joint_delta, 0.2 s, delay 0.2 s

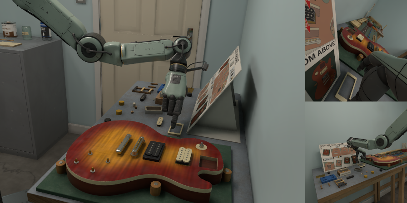R joints 30 42 57 -37 -106 96, 560 -423 52, -1 0 -100, -70 -71 0, 67, tips 19 -3 149, 19 115 150, 8 52 90, -14 48 79. Torso joints 693. Base. Camera 8 -1155 498, 48 79 -39, 86 -50 5

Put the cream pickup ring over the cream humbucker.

R503504455506535523499t500500500i500500500m500500500r500500500 B500500500
